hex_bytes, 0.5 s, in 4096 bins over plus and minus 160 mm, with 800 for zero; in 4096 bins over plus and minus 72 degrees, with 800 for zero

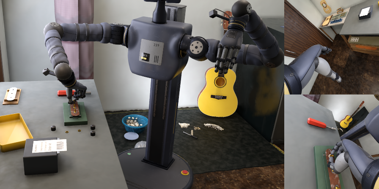R -277 702 1459, 0 100 0, 37 0 93, 2, tips 17 34 107, 18 56 108, 6 45 63, -10 43 56, -22 42 51. L 325 394 1217, 0 100 0, 45 0 89, 96, tips 15 12 123, 21 -106 124, 4 -106 125, -13 -107 122, -28 -104 102. Camera 740, 2 40 92, 100 -6 0

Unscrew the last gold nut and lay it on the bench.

81880B8008007FE38DFFF8008008008008008008008008008008008008008008007FF800800800800800000800800800800800800800800800800800800800800800
